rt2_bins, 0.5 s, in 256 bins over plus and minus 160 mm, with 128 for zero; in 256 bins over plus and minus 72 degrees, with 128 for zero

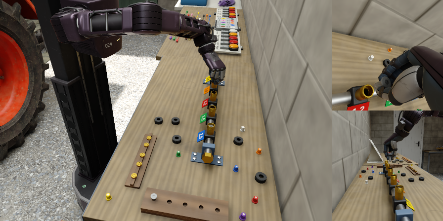R 548 82 1002, 0 0 -100, 91 -41 0, 5, tips 12 28 104, 20 48 105, 5 45 104, -8 35 50, -18 34 45. Base. Camera 784 -764 1495, -38 71 -60, 88 48 0

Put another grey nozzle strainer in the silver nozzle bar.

0 126 128 105 128 128 128 255 128 128 128 128 128 128 128 128 128 128 128 128 128 128 128 128 128 128
